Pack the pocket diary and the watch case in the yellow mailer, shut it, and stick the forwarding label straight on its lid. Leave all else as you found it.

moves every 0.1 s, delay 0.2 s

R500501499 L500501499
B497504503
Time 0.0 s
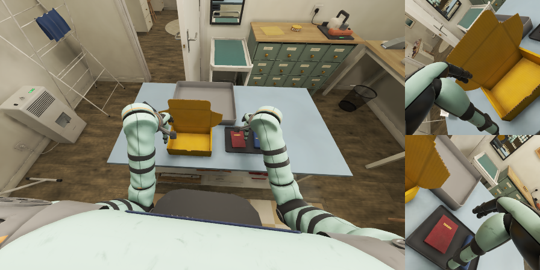C557 R546627339500600500511500599080t513490603i518589604m503590605e568622257 L466613328500600500489500401080t513510603i518411604m503410605e449625259 E506556

B490515510
B482528519
B477536525
B475538527
B477535525
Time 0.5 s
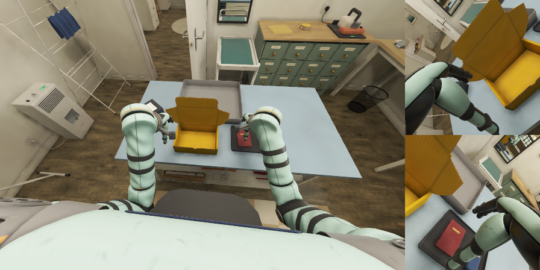C557 R544627338499600500511501599080t513490603i518589604m503590605e566622256 L464613327499600499489499401080t513510603i518411604m503410605e448625259 E506556

B483526518
B492511508
hold
hold
hold
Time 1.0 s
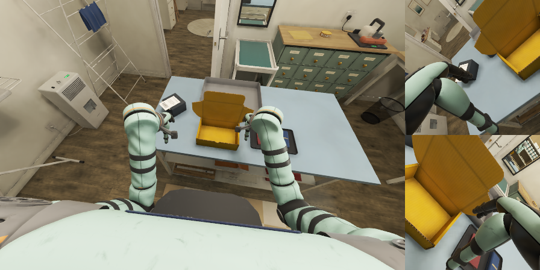C557 R549626340501600500511500599080t513490603i518589604m503590605e572622259 L468613328501600500489500401080t513510603i518411604m503410605e453625261 E506556

hold
hold
hold
hold
hold
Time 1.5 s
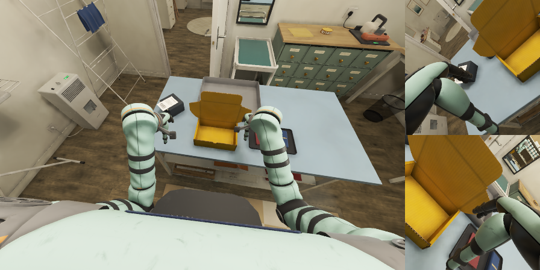C557 R546626339500600500511500599080t513490603i518589604m503590605e568622257 L466613328500600500489500401080t513510603i518411604m503410605e449625259 E506556

hold
hold
R499500499 Le509501504
Re495506505 Le514503506
Re494508506 Le518505508
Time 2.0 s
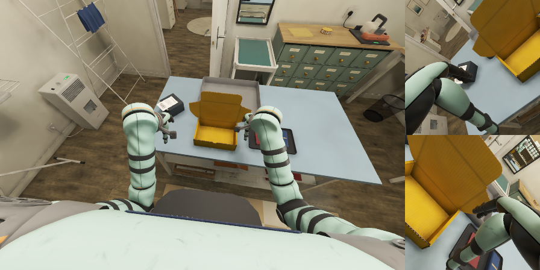C557 R546627339500600500511500599080t513490603i518589604m503590605e567622257 L465613328500600499489499401080t513510603i518411604m503410605e448625259 E506556

R500501499 Le516504507
hold
hold
hold
hold
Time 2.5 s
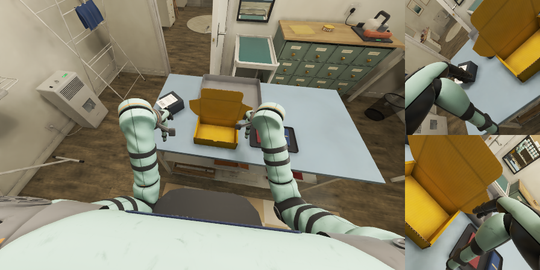C558 R546623338500600500511500599080t513490603i518589604m503590605e566622258 L465610327500600500489500401080t513510603i518411604m503410605e453624260 E506556

hold
hold
R499502501499497499500
R498506502498489497500
R497510503496479494500
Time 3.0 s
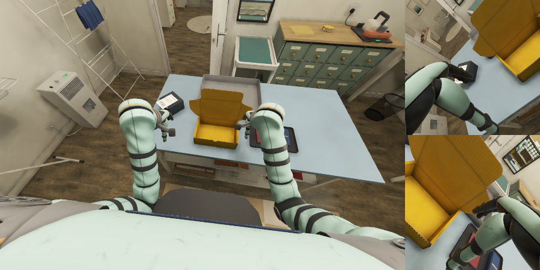C558 R546623338500600500510500599080t513490603i518589604m503590605e566622258 L465610327500600500489500401080t513510603i518411604m503410605e453624260 E506556

R499514504494470492500
R503517505493462491500e534485517
R509518505492457492500e542479519
R518515505492455494500e545473519
R528510505494455497500e547467518
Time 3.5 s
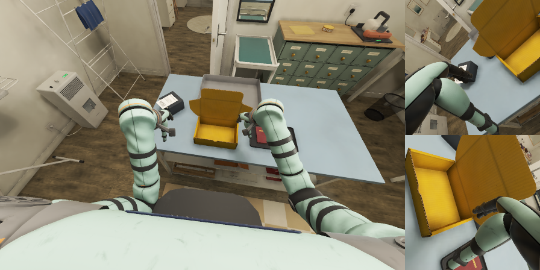C558 R547630341517598494458513590080t513490603i518589604m503590605e577617263 L465610327500600500489500401080t513510603i518411604m503410605e453624260 E506556

R536502507496458501500e547461516
R542492509499464504500e545457514
R545482512503470507500e541455510
R545475514506477509500e535456506
R542471515509484509500e529459502
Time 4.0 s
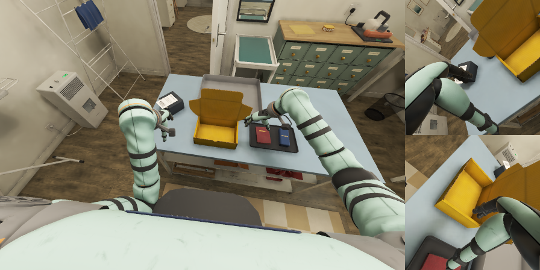C558 R565631345521598503408518534080t513490603i518589604m503590605e602599271 L465610327500600500489500401080t513510603i518411604m503410605e453624260 E506556

R537470514511489508500e523465499
R529473511510493506500e517472498
R519482507507496504500e511480498
R509491503504499501500
R502497501502500500500
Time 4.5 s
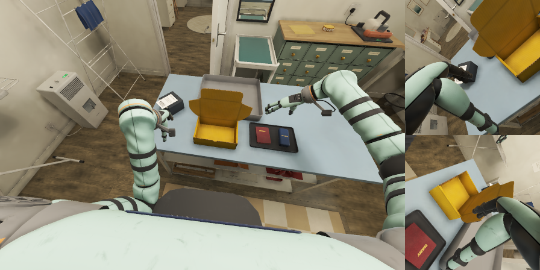C558 R585616353504597523401501512080t513490603i518589604m503590605e616579272 L465610327500600500489500401080t513510603i518411604m503410605e453624260 E506556

hold
hold
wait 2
R498501498
R497501497
hold
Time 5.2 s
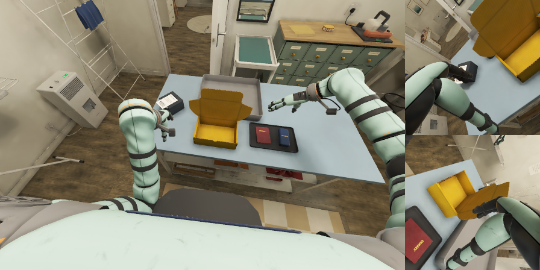C558 R586614354503597526401500511080t513490603i518589604m503590605e617577271 L465610327500600500489500401080t513510603i518411604m503410605e453624260 E506556

hold
hold
R499503499 L499504499
R499509499e500507502 L499510499e492508506
R499516499e501516503 L499517499e488517511
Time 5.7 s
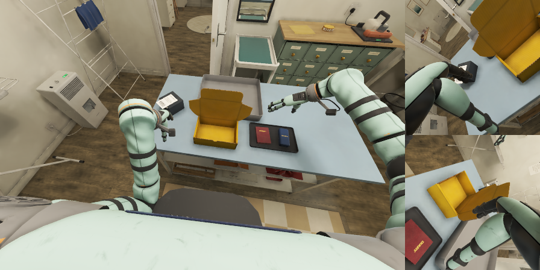C558 R586615354503597526401500511080t513490603i518589604m503590605e618577271 L465610327500600500489500401080t513510603i518411604m503410605e453624260 E506556

R498522500499500500500e502522503 L498522500e491523511
R499524500e502523502 L499525501e488523509
R499527500e502523501 L500529500e482522507
R499524499e503521501 L500526499e491521507
R499522498e503521501 L499523498e501521506
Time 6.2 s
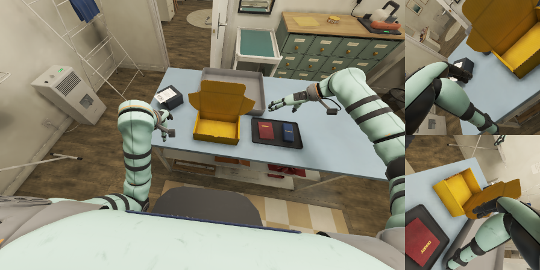C559 R586616351503597525401500511080t513490603i518589604m503590605e618577269 L465611324500600500489499401080t513510603i518411604m503410605e443623260 E506556

R499521499e503520502 L499522499e507522505
R499520500e503519503 L499522499499500500500e511522505
R500520500e504519502 L499521500e511521504
R499520499e504518502 L499521500e508520504
R499520499e504518502 L499525500499500500500e504521502
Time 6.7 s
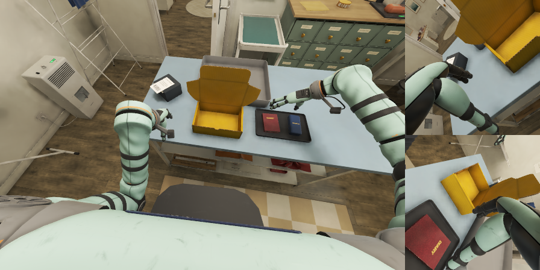C561 R585615347503597525401500511080t513490603i518589604m503590605e619577265 L465610320500600499489498401080t513510603i518411604m503410605e439623257 E506556

R499518499e504518502 L499527500e506521502
R499518499e505518502 L499528500498500500500e508522502
R499520499e505518502 L499530501497500500500e507523503
R499517499e506516502 L499527501498500500500e512522503
R499511499e506513502 L499520500498500500500e522520504
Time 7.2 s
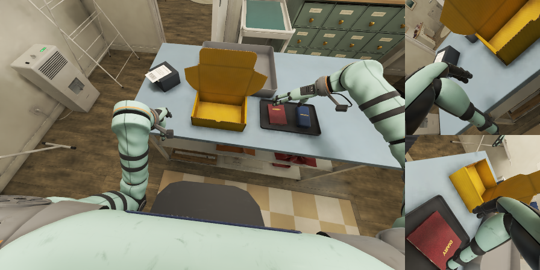C564 R584614341503597525401500511080t513490603i518589604m503590605e621577259 L464612314499600495489495401080t513510603i518411604m503410605e439624252 E506556

Re504505502 L500511499e518511504
R499500498501500500500 L500504499e509502503
R499499498 Le503498502
hold
hold
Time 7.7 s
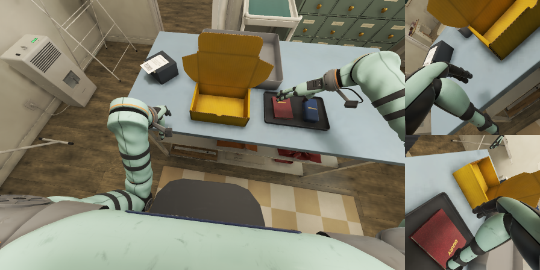C565 R584610337503597526401500511080t513490603i518589604m503590605e622574256 L464610311499600493489493401080t513510603i518411604m503410605e444624249 E506556

hold
E494488
E482462
E468434
E460419
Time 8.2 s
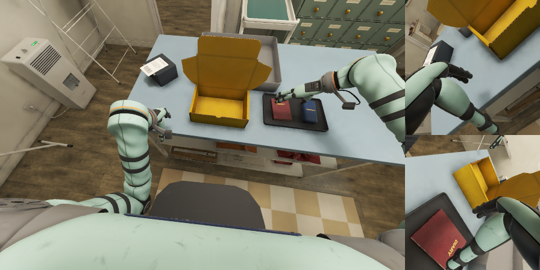C564 R583610338502597526400500510080t513490603i518589604m503590605e622574257 L463611310499600493491493401080t513510603i518411604m503410605e443624248 E505555

E464427
E477453
hold
hold
hold
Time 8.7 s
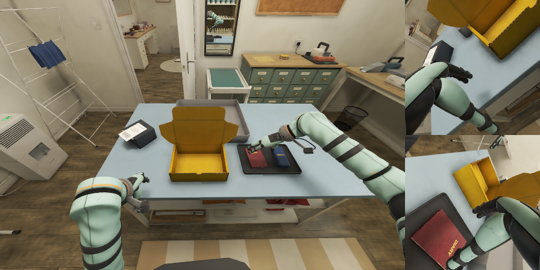C544 R564617346498597526400500493080t513490603i518589604m503590605e616581273 L450618298501600493507493401080t513510603i518411604m503410605e441630234 E495535

hold
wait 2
R500514502
R501526505
R500528505
R500525505
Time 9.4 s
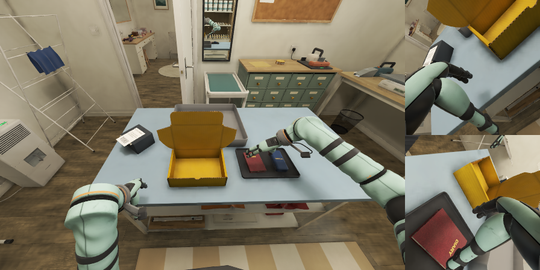C543 R563619347498597526400500492080t513490603i518589604m503590605e615583274 L449618298501600493508493401080t513510603i518411604m503410605e441631233 E495534

R500520504500500499500
R499516502 L499502499
R499514502
R499513502500500500500
R499508501
